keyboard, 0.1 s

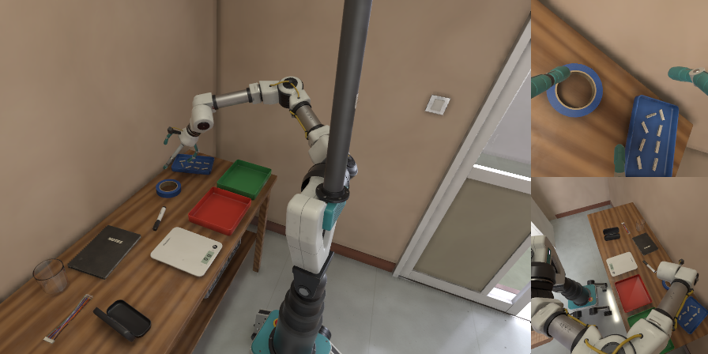R -339 771 1180, -51 82 28, 27 -15 95, 134, tips 0 -74 200, 63 37 200, -63 37 200. Base. Camera 938, 6 58 81, 100 -10 0

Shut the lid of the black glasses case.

> r4 s22 k1 j1 z14 middle -1 0 -1
